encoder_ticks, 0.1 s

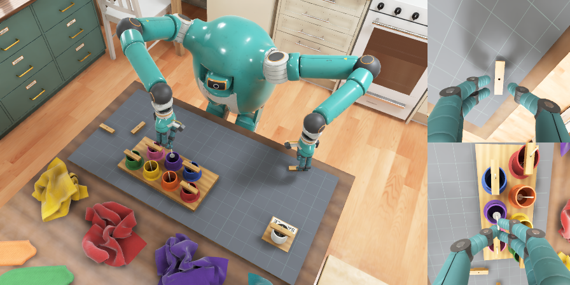R joints 137 37 -104 80 122 -71 62, 526 22 161, 8 7 -99, 100 1 8, 0, tips 0 -6 145, 12 6 146, -12 4 146. L joints 109 130 -100 130 99 -76 53, 282 467 65, 0 0 -100, -84 -54 0, 28, tips 0 23 146, 12 -22 147, -12 -22 147. Torso joints 433. Base. Camera 1129 570 1207, -52 -31 -79, -51 86 1
3609,2469,868,2962,3437,1239,2757,0,0,-6,145,12,6,146,-12,4,146,3284,3530,909,3530,3171,1183,2654,28,0,23,146,12,-22,147,-12,-22,147,433,0,0,2048

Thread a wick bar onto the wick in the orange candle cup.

3586,2459,848,2964,3437,1270,2753,0,0,-3,143,12,3,145,-12,2,145,3265,3507,873,3524,3149,1225,2662,28,0,23,146,12,-22,147,-12,-22,147,435,0,0,2048
